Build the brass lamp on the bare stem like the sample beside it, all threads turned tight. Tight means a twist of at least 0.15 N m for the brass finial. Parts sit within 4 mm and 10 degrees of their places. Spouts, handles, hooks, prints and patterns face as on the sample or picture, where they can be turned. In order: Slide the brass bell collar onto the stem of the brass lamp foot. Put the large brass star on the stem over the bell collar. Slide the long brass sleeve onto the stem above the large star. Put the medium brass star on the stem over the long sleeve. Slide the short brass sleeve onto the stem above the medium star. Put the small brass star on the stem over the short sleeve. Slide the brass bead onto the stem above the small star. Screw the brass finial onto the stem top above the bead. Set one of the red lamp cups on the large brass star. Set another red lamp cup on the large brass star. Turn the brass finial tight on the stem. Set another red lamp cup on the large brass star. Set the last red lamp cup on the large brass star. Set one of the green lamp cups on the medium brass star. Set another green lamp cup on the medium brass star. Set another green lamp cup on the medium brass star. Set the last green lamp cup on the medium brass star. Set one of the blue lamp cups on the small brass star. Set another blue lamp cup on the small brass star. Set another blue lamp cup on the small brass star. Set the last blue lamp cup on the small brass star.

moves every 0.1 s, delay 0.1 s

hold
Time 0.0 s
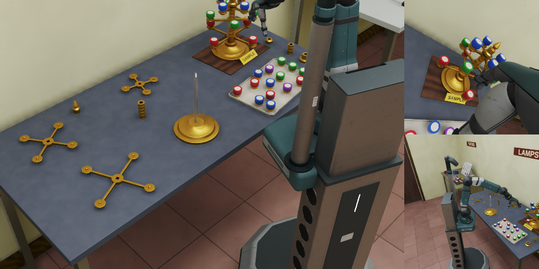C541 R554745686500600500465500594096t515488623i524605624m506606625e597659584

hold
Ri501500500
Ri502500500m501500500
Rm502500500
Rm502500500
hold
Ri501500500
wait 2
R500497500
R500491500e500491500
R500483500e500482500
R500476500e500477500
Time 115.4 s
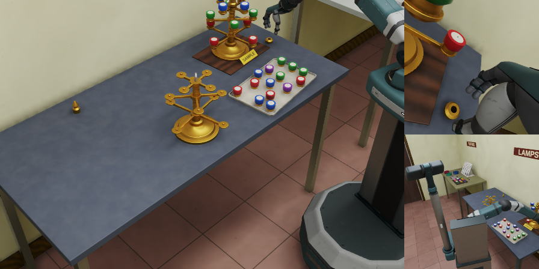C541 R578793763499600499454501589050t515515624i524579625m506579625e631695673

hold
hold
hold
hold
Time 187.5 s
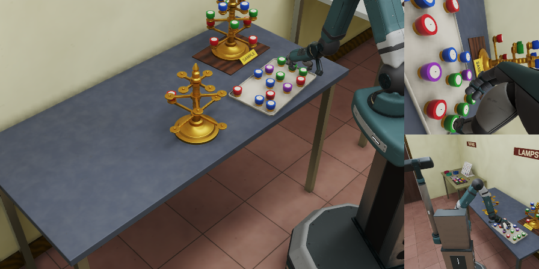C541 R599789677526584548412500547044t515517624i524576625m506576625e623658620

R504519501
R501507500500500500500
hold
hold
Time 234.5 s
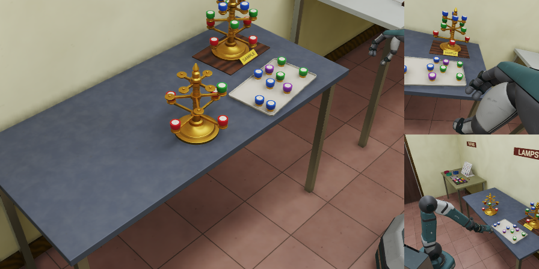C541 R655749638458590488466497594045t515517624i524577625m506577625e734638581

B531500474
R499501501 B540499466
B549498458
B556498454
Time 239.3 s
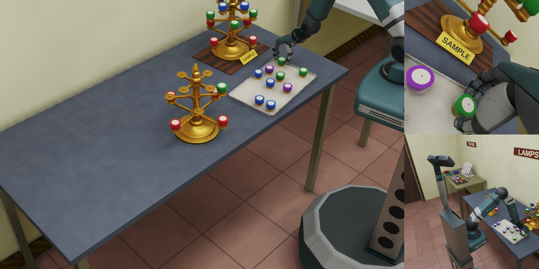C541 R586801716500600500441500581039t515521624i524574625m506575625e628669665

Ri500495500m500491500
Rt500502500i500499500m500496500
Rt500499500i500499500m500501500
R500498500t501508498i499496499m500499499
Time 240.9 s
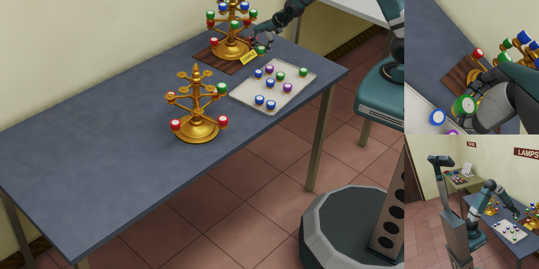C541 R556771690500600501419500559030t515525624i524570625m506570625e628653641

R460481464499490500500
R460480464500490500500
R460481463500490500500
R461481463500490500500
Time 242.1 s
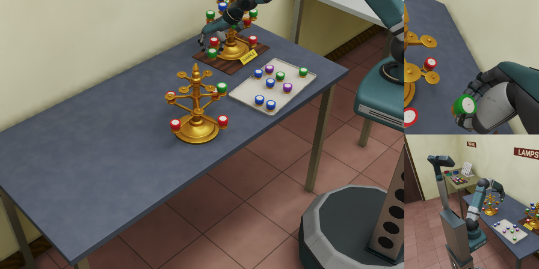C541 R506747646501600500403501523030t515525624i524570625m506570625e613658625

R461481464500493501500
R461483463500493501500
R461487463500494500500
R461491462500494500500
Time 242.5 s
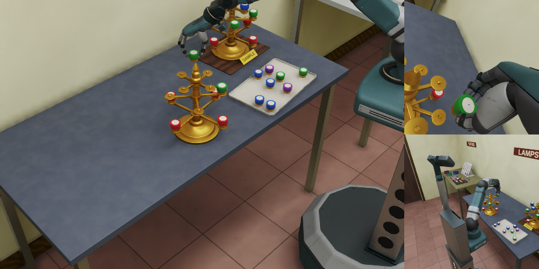C541 R489740631501600500401501513030t515525624i524570625m506570625e603667620

R463499460500494501500
R466509460500494501500
R474523463500494501500
R482535468500495501500
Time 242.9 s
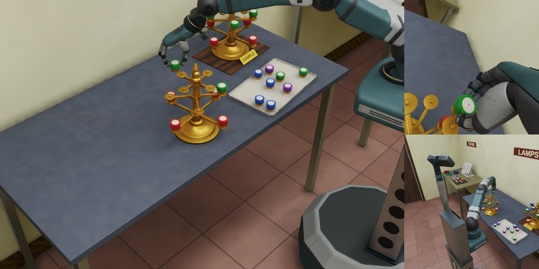C541 R476742617501600500400501505030t515525624i524570625m506570625e594679616

R491536479500497501500
R497531489
R500518495t503517495m500491497
R500506498
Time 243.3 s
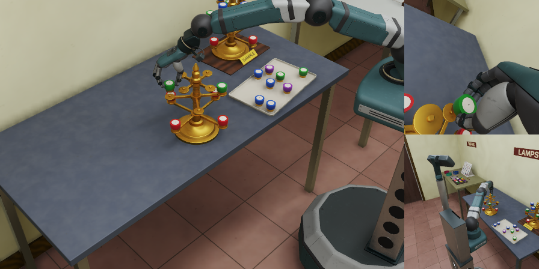C541 R473757609501600500400501501030t515525624i524570625m506570625e589690612

hold
hold
hold
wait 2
R501498500
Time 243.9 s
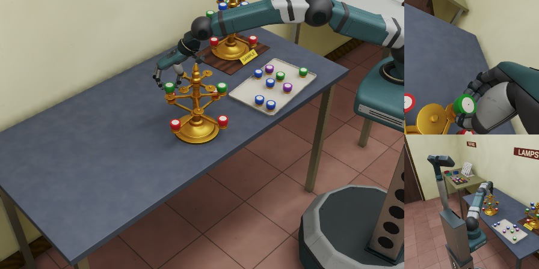C541 R472757609500600500400500501030t516525624i524570625m507570625e589690612

hold
R500499500
hold
hold
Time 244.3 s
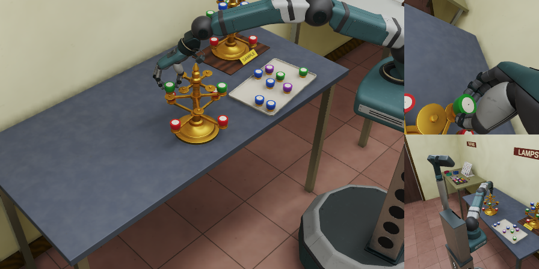C541 R472757609500600500400500501030t516525624i524570625m507570625e589690612

R500504500
R500509501
R499512501
R500511500
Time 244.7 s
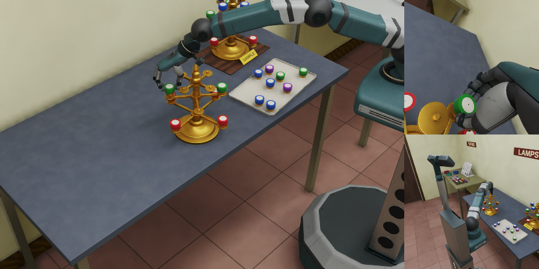C541 R472760609500600500400500501030t516525624i524570625m507570625e588691612

hold
R500502500
R500501500
R500500500500500500500
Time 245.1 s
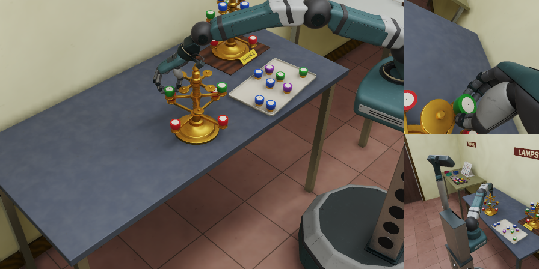C541 R472762609500600500400500501030t516525624i524570625m507570625e588692612

Rt500513496i499493498m499494498
Rt500505499i500497499m500498499
R500499500t500499500i500501500m500501500
Rt500497500i500504500m501503500
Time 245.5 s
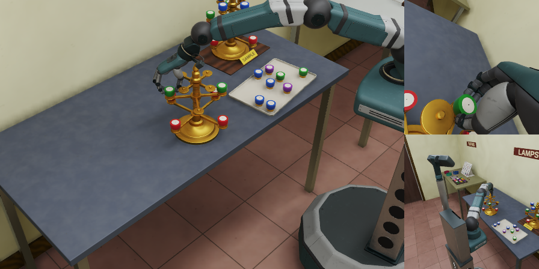C541 R472762609500600500400500501032t516524624i525571625m506570625e588692612

R500497500t500495500i500505500m500505500
R500484501t500490500i499509500m500510500
R501470503t500495500i499503500m500504500
R504462514501501500500
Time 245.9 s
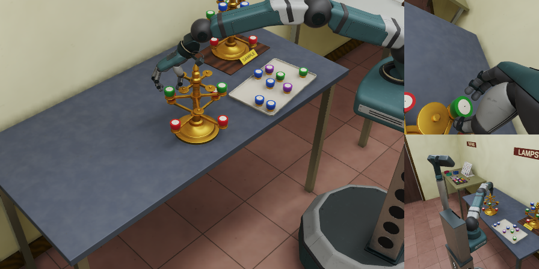C541 R472757610500600500400500501045t516517624i524577625m507577625e588691612

R508463527502501499500t499501500
R519474537503501499500
R530487541503502500500
R539499539503502500500
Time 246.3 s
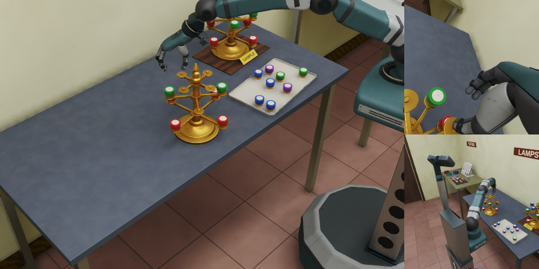C541 R480744623500600504400500503045t515517624i524577625m507577625e596677617

R544508536504501500500
R545514533504501500500
R546517532503502500500
R546519531503502499500
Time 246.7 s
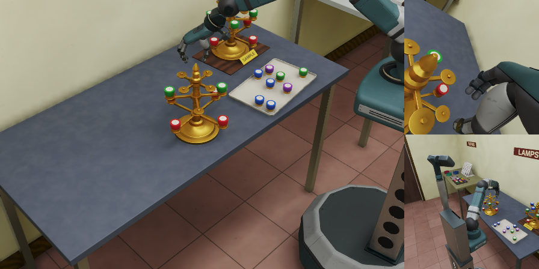C541 R499749637499600509400499505045t515517624i524577625m507577625e608662622

R546520530504501499500
R546521530504502499500
R546521529504502499500
R546521529503503499500
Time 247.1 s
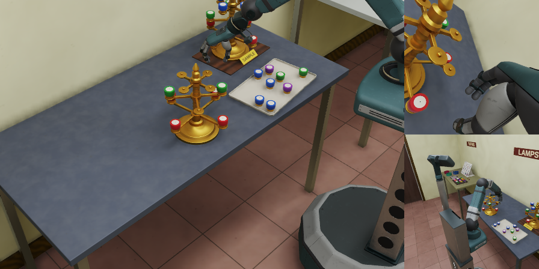C541 R518758650500599514400499508045t515517624i524577625m507577625e617655625

R546520529503503499500
R546520530504503499500
R546521530504504499500
R545521530504504499500
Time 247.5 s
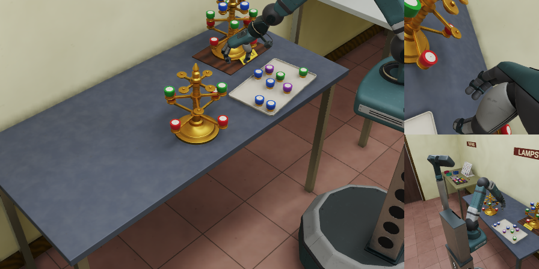C541 R538767661501598519401499513045t515517624i524577625m507577625e623651629

R546521529504505499500
R546521530504505499500
R546521530504506499500
R546521530503506498500
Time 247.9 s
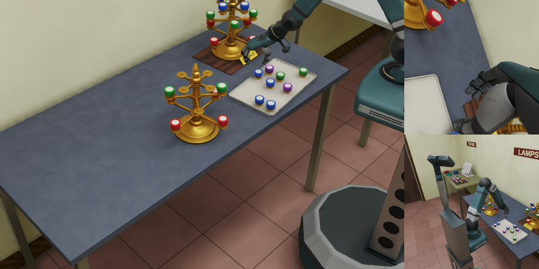C541 R555774672503597524402499519045t515517624i524577625m507577625e626651633

R546522529503507498500
R545524529504507499500
R542527527504506499500
R532529521503505498500
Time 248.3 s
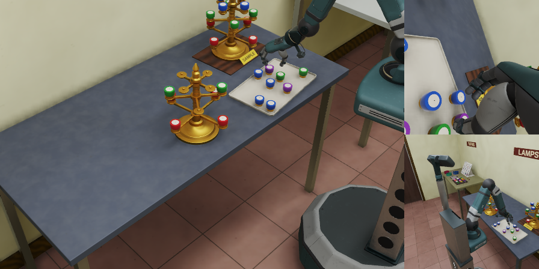C541 R576786684508596528404499529045t515517624i524577625m507577625e627654643

R521528514
R510517508501502499500
hold
R501500501
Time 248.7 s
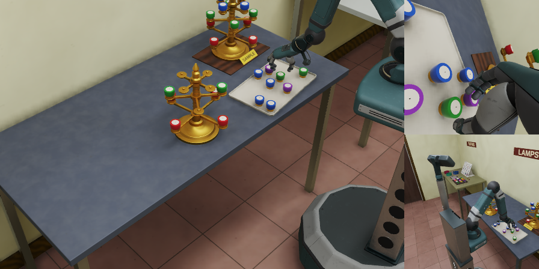C541 R581793688510595529405500532045t515517624i524577625m507577625e625658649

hold
hold
hold
R500509500
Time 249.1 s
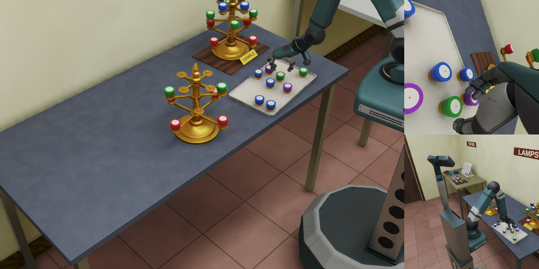C541 R581793688510595529405500532045t515517624i524577625m507577625e625658649

R500518500
R499520500
R499515500500500500500t500505500i500495500m500495500
R500509499t500501500i500499500m500500501
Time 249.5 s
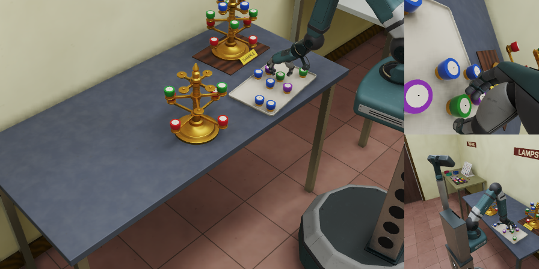C541 R581801688510595529405500532043t515517624i524576625m507576625e621664653

R500505500t501508499i500497500m499497500
Rt500504500i500496500m500496500
Rm500495500
Rt500502500i500496500m500496500
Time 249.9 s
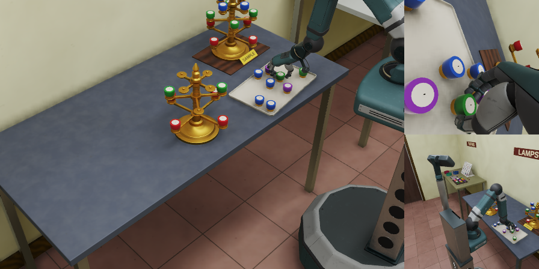C541 R581802688510595529405500532035t515523624i524572625m506572625e620665653

Rt500498500i500501500m500495500
R500497500t500501500i500499500m500499500
R500485500t501509499i500496499m500497499
R500473498t501516497i499493499m500496498
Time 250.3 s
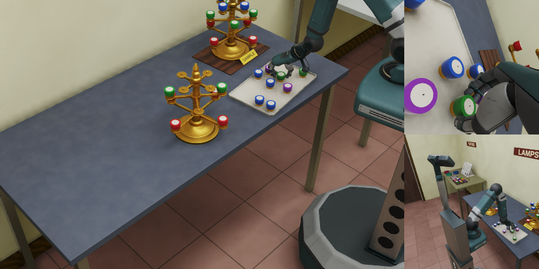C541 R581801688510595529405500532034t515521624i524571625m507570625e620665653

R496467489500497500500t500508499i500496500m500497499
R490468478500494500500t500508498i499495499m500496499
R483474466500491500500t500510498i499493499
R479479456500488500500t501512497i499492498m500494498
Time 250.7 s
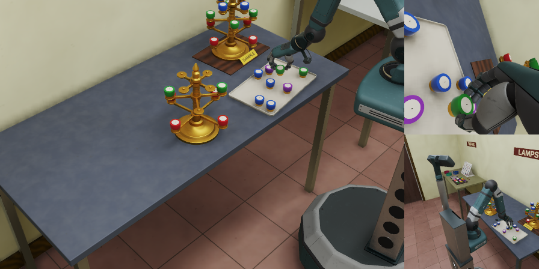C541 R577787680507595530403500524031t515524624i524571626m507569625e627653642

R477483451500486500500t501514497i499492498
R475485449500486500500t502516496i499491498m499493498
R475486449499486500500t502517496
R475487448499486500500t502519495i499489497m499491497
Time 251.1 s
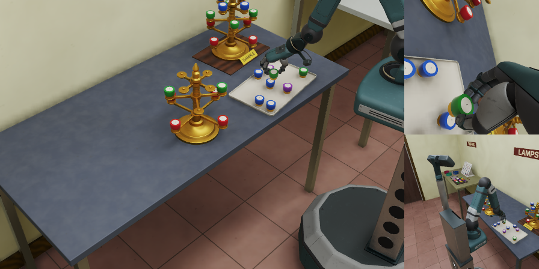C541 R567780660501595531400500504030t515524624i524570625m506568625e628649630

R475488447499486500500
R474487447499486500500
R474487447500486500500
R475487447500486500500
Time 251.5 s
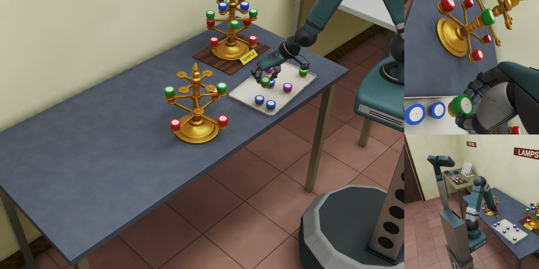C541 R556774639495595531401500484029t515524624i524570625m506568625e629647621

R475487447499487500500
R473487447499488501500
R471487448499488501500
R470488449500488500500
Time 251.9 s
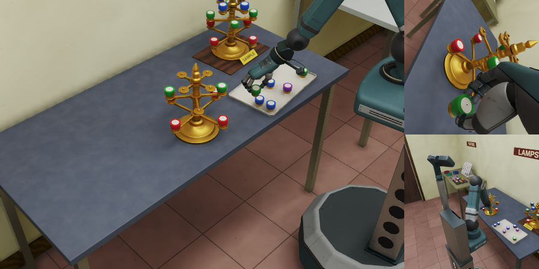C541 R545769618490595529406500466029t515524624i524570625m506567625e628647614

R468488452500489500500
R465487454499491500500
R462487457499493500500
R459486461499493501500
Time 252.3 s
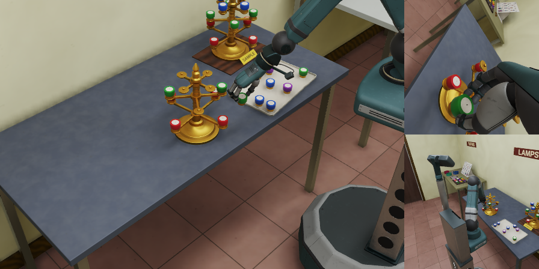C541 R530764600487595528411501454029t515524624i524570625m506567625e623650608

R456486466500495501500
R453485472500496501500
R450486481
R451488490
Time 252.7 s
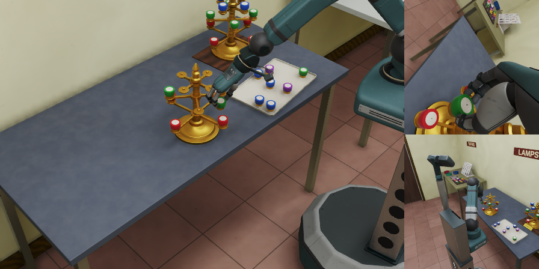C541 R512758589484595527414501448029t515524624i524570625m506567625e616655604

R462496499500501500500
R474504504
R487505503500501501500
Rm500493498
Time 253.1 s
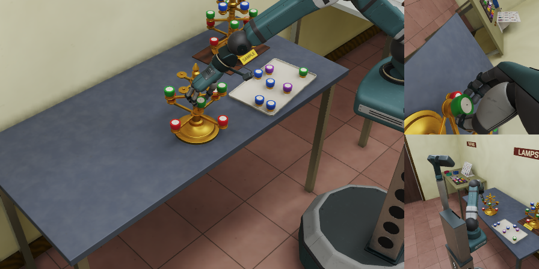C541 R497758589485595527414501449029t515524624i524570625m506567625e605664603

R500499501
hold
hold
hold
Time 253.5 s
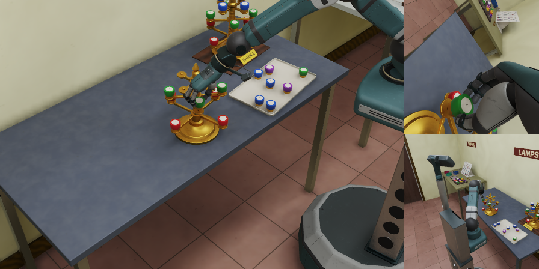C541 R497758589485595527414500450029t515524624i524570625m506568625e605664603

R500500501497504500500
R499501502494508499500
R499502503492510499500
R499501503492511499500
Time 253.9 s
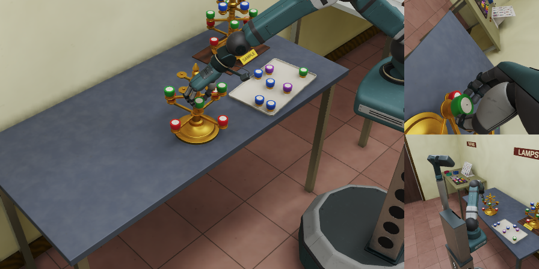C541 R497758589487597523410498456029t515524624i524570625m506568625e605665603

R500501502493509499500
R500503501496506499500
R500506501498503500500
R501508501
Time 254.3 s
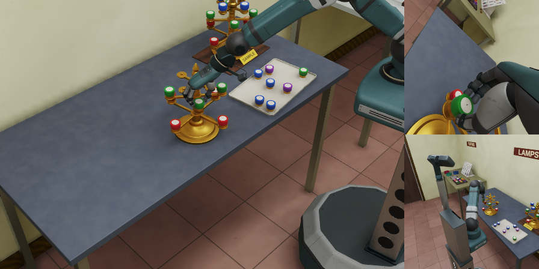C541 R497760590490598515406496467029t515524624i524570625m506568625e604665604

R501506500500500500500
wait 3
R500500500t501510498i499494499m500496499
R500499500t500501500i500500501m500499500
Rt500498500i500502500m500502500
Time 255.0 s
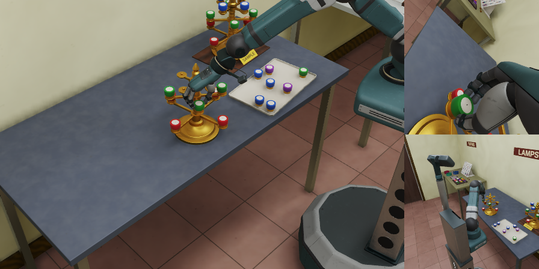C541 R497761590490598515406496467030t515524624i524570625m506568625e604666604

R500497500t500496500i500504500m500504500
R500487501t500491500i500509500m500511500
R501476501t500491500i500509500
R505472503t500494500i500505500
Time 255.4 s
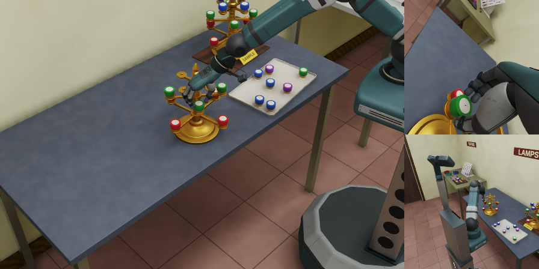C541 R497758590490598515406496467043t515518624i524576626m506575625e606664604

R510474506500501500500t500501500i500498500m500499500
R517477513499503500500
R525481519499505500500
R534486528498506499500
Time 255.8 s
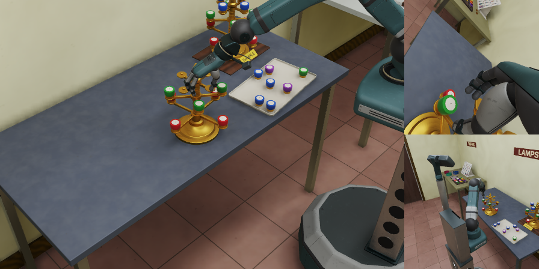C541 R503747593490598515405495470045t515516624i524577626m506577625e614656607

R540492534498508499500
R542498538498509499500
R541505540498509499500
R540511541499510499500
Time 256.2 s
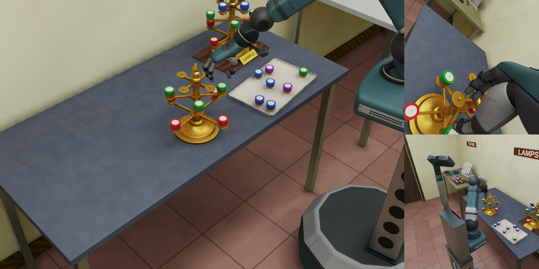C541 R517744605492599513402495480044t515517624i524576626m506576625e625648610

R539514542498510499500
R538517542498511498500
R537519542498512498500
R537520542498512499500
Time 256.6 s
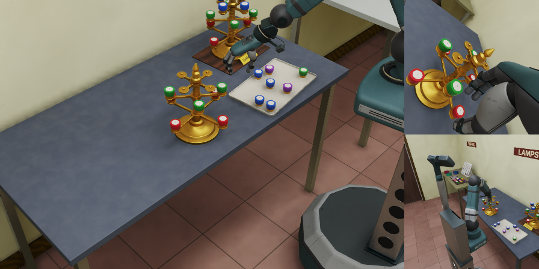C541 R536751624495599511400496497044t515517624i524576626m506576625e636643616

R537519542499512499500
R538519542499513499500
R537518542498514499500
R538518542498514499500
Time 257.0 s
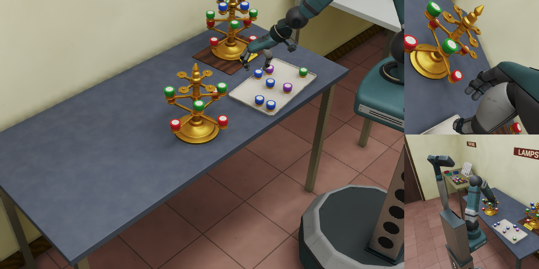C541 R552759640498600509401496516044t515517624i524576626m506576625e640642620

R538519542499514499500
R538519543499515500500
R538519543499516500500
R539520543498516500500
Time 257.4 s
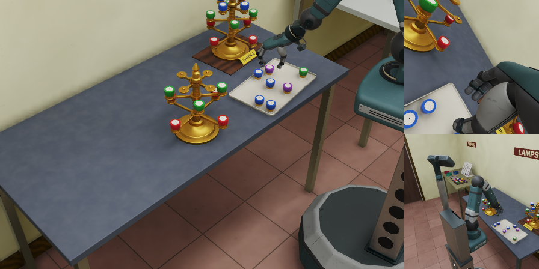C541 R568767656499600506407497537044t515517624i524576626m506576625e641642625

R539520543498517499500
R539519543498517500500
R539519543499517500500
R539520543499517500500
